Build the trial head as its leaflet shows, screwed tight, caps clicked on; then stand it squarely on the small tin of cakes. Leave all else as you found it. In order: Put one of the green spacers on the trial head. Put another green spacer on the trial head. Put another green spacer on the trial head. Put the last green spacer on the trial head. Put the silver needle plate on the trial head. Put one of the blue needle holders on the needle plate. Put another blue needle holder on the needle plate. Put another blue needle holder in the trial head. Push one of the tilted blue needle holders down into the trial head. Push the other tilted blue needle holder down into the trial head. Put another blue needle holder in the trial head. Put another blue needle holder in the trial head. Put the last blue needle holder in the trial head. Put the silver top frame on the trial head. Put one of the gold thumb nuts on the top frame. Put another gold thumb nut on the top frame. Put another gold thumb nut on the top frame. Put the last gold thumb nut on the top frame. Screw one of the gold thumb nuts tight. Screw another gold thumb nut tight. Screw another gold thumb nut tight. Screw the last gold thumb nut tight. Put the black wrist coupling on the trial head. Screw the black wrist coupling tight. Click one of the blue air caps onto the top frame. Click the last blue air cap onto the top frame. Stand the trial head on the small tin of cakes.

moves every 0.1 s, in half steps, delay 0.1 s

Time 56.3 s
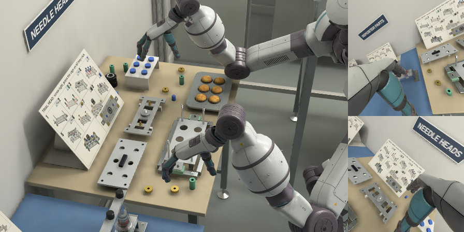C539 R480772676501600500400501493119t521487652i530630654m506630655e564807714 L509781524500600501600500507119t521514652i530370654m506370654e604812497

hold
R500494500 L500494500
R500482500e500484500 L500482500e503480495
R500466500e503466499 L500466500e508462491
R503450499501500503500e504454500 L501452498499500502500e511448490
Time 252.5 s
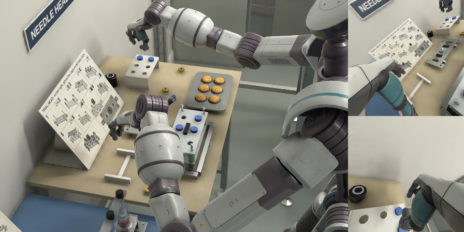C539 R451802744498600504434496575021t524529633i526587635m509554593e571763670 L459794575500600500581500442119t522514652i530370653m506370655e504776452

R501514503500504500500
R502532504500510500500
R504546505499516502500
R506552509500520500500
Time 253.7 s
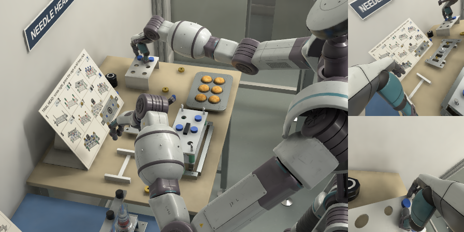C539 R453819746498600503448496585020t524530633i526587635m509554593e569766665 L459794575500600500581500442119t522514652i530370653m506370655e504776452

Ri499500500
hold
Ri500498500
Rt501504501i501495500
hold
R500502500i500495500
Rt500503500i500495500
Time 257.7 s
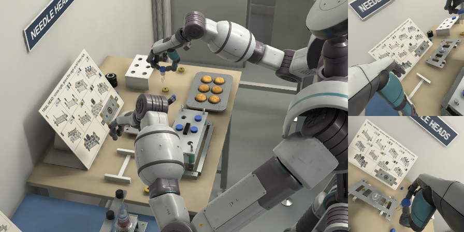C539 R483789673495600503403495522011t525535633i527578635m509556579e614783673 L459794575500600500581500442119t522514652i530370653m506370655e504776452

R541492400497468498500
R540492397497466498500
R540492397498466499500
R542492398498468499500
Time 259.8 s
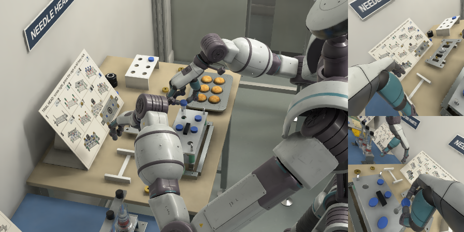C539 R503795627496600499404496473011t525535633i526578635m509555583e627788670 L459794575500600500581500442119t522514652i530370653m506370655e504776452

R501510503
R500510500
R500512500
R500512500
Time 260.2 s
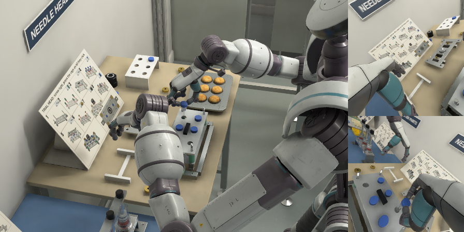C539 R503798627496600499404496473011t525535633i526578635m509555583e629788670 L459794575500600500581500442119t522514652i530370653m506370655e504776452

R500512500
R500512500
R500512500
R500510500
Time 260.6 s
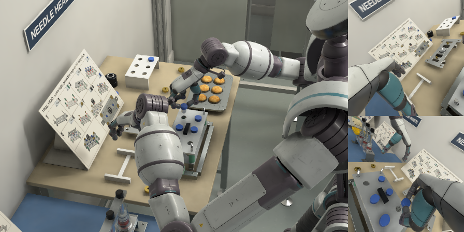C539 R503800627496600499404496473011t525535633i526578635m509555583e630789669 L459794575500600500581500442119t522514652i530370653m506370655e504776452

R500510500
R500510500
R500510500
R500510500
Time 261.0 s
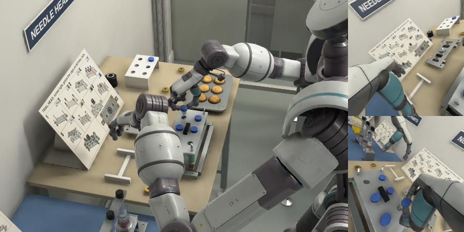C539 R503802627496600499404496473011t525535633i526578635m509555583e631790669 L459794575500600500581500442119t522514652i530370653m506370655e504776452

R500512500
R500512500
R500510500
hold
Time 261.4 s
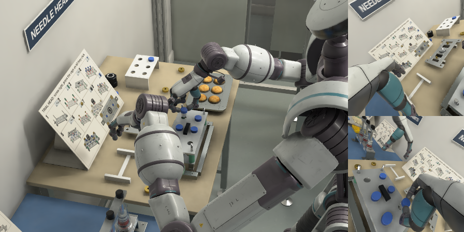C539 R503805627496600499404496473011t525535633i526578635m509555583e632790668 L459794575500600500581500442119t522514652i530370653m506370655e504776452

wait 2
R500502500
R500506500500498500500
R500510500
R501510503
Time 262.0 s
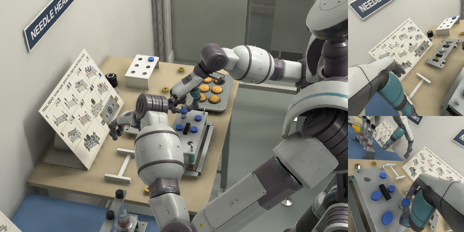C539 R503806627496600499404496472011t525535633i526578635m509555583e632790668 L459794575500600500581500442119t522514652i530370653m506370655e504776452

R499510502
R500510500
R500512500
R500510500
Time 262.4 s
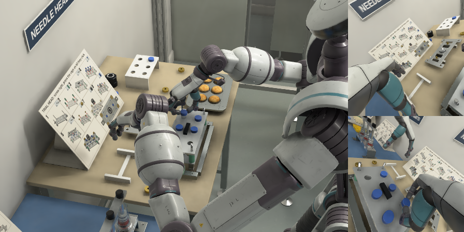C539 R503808628496600499404496472011t525535633i526578635m509555583e633791667 L459794575500600500581500442119t522514652i530370653m506370655e504776452

R500510500
R500510500
R500512500
R500512500
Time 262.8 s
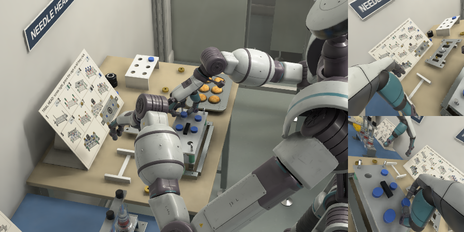C539 R503811628496600499404496472011t525535633i526578635m509555583e634791667 L459794575500600500581500442119t522514652i530370653m506370655e504776452

R502508501
hold
R500500500
hold
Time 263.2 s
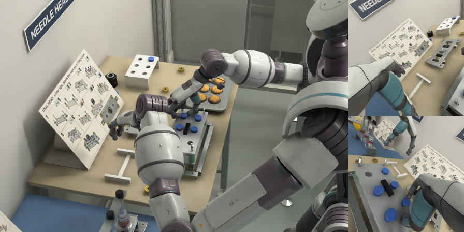C539 R503812628496600499404496472011t525535633i526578635m509555583e634792666 L459794575500600500581500442119t522514652i530370653m506370655e504776452

hold
Rt499500500i500498499
Rt500500501i500499500
Rt500499500i500501500
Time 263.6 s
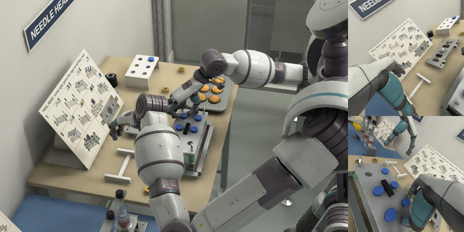C539 R503812628496600499404496472012t525535633i526579635m509555583e634792666 L459794575500600500581500442119t522514652i530370653m506370655e504776452

hold
Rt500499500i500501500
Rt500498500i500501500
Rt500494502i499506500
Rt500493500i499508499m500500505
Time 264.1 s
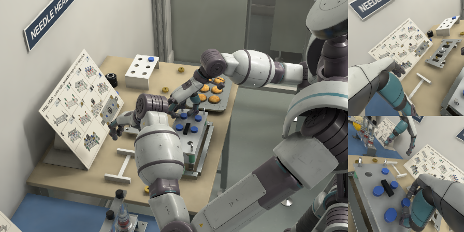C539 R503812628496600499404496472014t525533633i526580636m509555583e634792666 L459794575500600500581500442119t522514652i530370653m506370655e504776452

Rt500493499i500505499m500500507
Ri500502500m500500507
Rt499498500m500500505
Rt500501500
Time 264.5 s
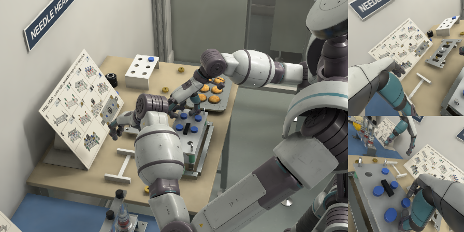C539 R503812628496600499404496472025t525526633i525587635m509554589e634792666 L459794575500600500581500442119t522514652i530370653m506370655e504776452

Rt500503500m500500502
R500498500t500503500
R500492500
R500486500t500502501
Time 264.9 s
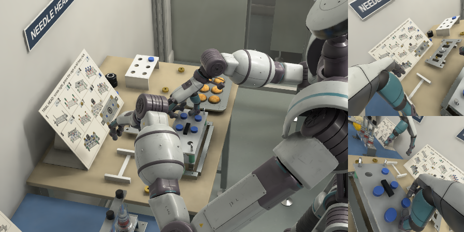C539 R503812628496600499404496472022t524528633i525587635m509554593e634792666 L459794575500600500581500442119t522514652i530370653m506370655e504776452

R500474500t500502500
R500458500e487494506
R495450516e484490511
R487458542498502499500e483482520
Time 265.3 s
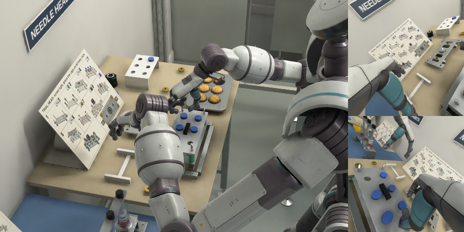C539 R503805628496600499404496472021t524530633i525587635m509554593e632791668 L459794575500600500581500442119t522514652i530370653m506370655e504776452

R478474571498504499500
R469490592500504500500
R466498604500504500500
R468502605500504500500
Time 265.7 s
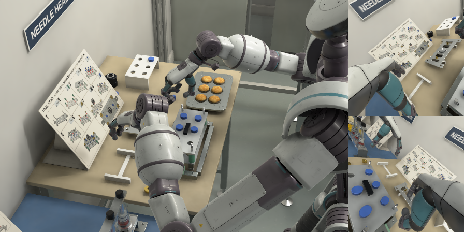C539 R498800644496600499404496474020t524530633i525587635m509554593e629786672 L459794575500600500581500442119t522514652i530370653m506370655e504777452

R466500604500506500500
R466500604502506501500
R466502604502504501500
R466502604500504500500
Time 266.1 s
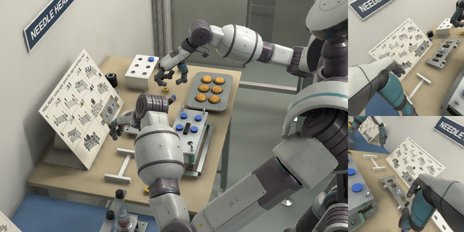C539 R490801667496600499403496478020t524530633i525587635m509554593e625781676 L459794575500600500581500442119t522514652i530370653m506370655e504776452

R466502604500506500500e463488505
R466504604502506501500
R465504601502504501500
R466502604502504501500
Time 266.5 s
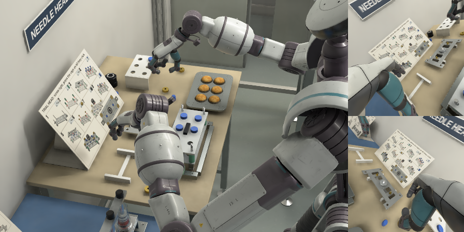C539 R483801690496600498402496481020t524530633i525587635m509554593e617778678 L459794575500600500581500442119t522514652i530370653m506370655e504776452

R466502604502506501500
R466502604502506501500
R464502603503506499500
R464502603
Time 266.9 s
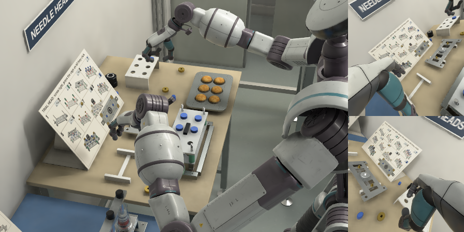C539 R476801710496600498401496484020t524530633i525587635m509554593e605772679 L459794575500600500581500442119t522514652i530370653m506370655e504776452

R467502600504504500500
R467504595503506502500
R471504581
R476500563503504499500
